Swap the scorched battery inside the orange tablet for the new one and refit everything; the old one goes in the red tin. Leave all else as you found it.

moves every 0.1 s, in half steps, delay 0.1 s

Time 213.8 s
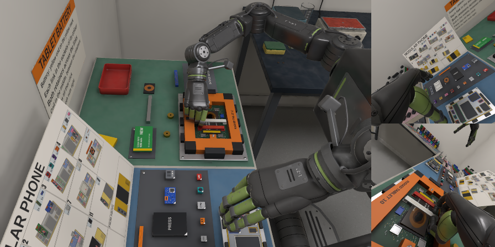C547 R524677416501599484503484401000t518536606i518557608m506544564r490541557l479541552e574624498 L541617308500600500600500504096t515512623i521394624m504394625r487393622l472396602e606607257

R503482500
R501486502t501510496i503487492m500501500r500501499
R501488502
R501484502
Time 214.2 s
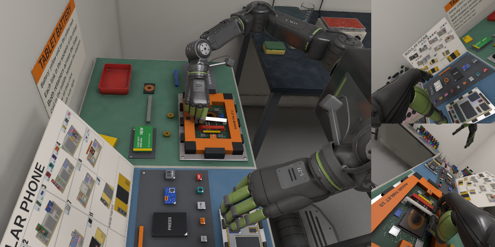C547 R524673416500599484503484401000t518538604i518557609m506545563r490542556l478542551e574622499 L541617308500600500600500504096t515512623i521394624m504394625r487393622l472396602e606607257

R503482500
R503488500
Rt501509497i503486490r500501499
hold
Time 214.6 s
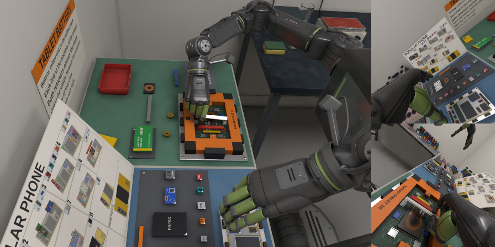C547 R524671416500599484503484401000t518538604i518557609m506545563r490542556l478542551e574622499 L541617308500600500600500504096t515512623i521394624m504394625r487393622l472396602e606607257

hold
R500478500t500506498i502488491
R504458505500502500500t500504499i502489492
R511450524497514500500t500503500i502490492e530474525
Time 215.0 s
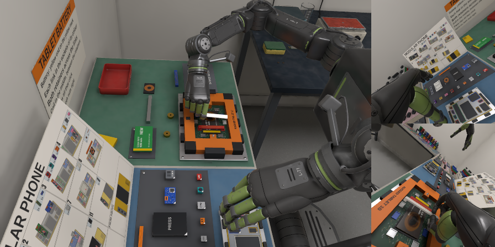C547 R524667416500599484503484401000t518538605i520557610m506545563r490543556l478542551e575620499 L541617308500600500600500504096t515512623i521394624m504394625r487393622l472396602e606607257

R520454548497530500500i500491492
R528468575497546500500t500503500
R533488591497554500500t501503499i499492493
R535498597496558498500t501504499i502492494
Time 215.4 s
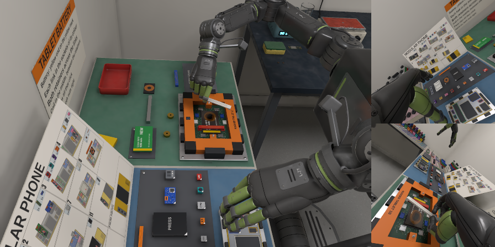C547 R529660431495598483472482406000t518538606i520551604m506545563r490543556l478542551e593617511 L541617308500600500600500504096t515512623i521394624m504394625r487393622l472396602e606607257

R536500596496560498500t501504498i500499502
R535500594497560500500t500504498
R533498588497556500500t499503501i499500504m500498512r500497510l501498509
R520496555497534500500t499503501
